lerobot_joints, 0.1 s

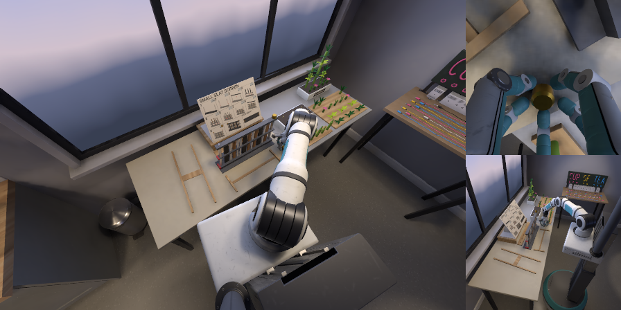R joints 45 85 51 0 44 32, 525 -471 18, 0 0 -100, 21 -98 0, 40, tips 0 -28 147, 26 -9 146, 16 23 147, -16 23 147, -26 -8 147. Torso joints 861. Base. Camera 7 155 1015, 50 -22 -83, -41 -91 0
{"j1.pos": 45.4, "j2.pos": 85.5, "j3.pos": 51.1, "j4.pos": 0.2, "j5.pos": 43.6, "j6.pos": 32.0, "grip.pos": 25, "thumb_x.pos": 0.0, "thumb_y.pos": -27.9, "thumb_z.pos": 147.0, "index_x.pos": 26.1, "index_y.pos": -8.6, "index_z.pos": 146.3, "middle_x.pos": 16.3, "middle_y.pos": 22.6, "middle_z.pos": 146.5, "ring_x.pos": -16.0, "ring_y.pos": 22.7, "ring_z.pos": 146.6, "little_x.pos": -26.2, "little_y.pos": -8.5, "little_z.pos": 146.8, "t1.pos": 861.5, "forward.pos": 0.0, "left.pos": 0.0, "turn_left.pos": 0.0}

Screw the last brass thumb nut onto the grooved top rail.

{"j1.pos": 45.4, "j2.pos": 85.4, "j3.pos": 51.2, "j4.pos": 0.2, "j5.pos": 43.5, "j6.pos": 32.0, "grip.pos": 21, "thumb_x.pos": 0.0, "thumb_y.pos": -23.4, "thumb_z.pos": 147.0, "index_x.pos": 23.6, "index_y.pos": -8.1, "index_z.pos": 146.3, "middle_x.pos": 14.3, "middle_y.pos": 20.1, "middle_z.pos": 146.5, "ring_x.pos": -14.0, "ring_y.pos": 19.7, "ring_z.pos": 146.7, "little_x.pos": -22.7, "little_y.pos": -7.0, "little_z.pos": 146.8, "t1.pos": 861.5, "forward.pos": 0.2, "left.pos": 0.1, "turn_left.pos": 0.0}
